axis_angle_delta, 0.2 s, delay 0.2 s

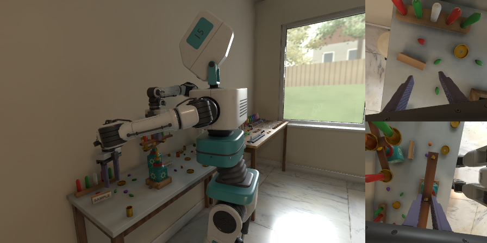R 411 16 265, 0 0 -100, -98 20 0, 23. L 532 259 85, 0 0 -100, 15 -99 0, 67. Base. Camera -227 881 528, 47 -87 -16, -88 -47 -4

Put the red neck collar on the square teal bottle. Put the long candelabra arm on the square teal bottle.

right position: 0.7 1.4 -0.4; rotation: 0.72 -0.69 0.03 0.5; gripper: 0.0
left position: 0.3 1.6 -0.3; rotation: 0.83 -0.21 0.52 0.3
base: 0.0 0.0 0.0
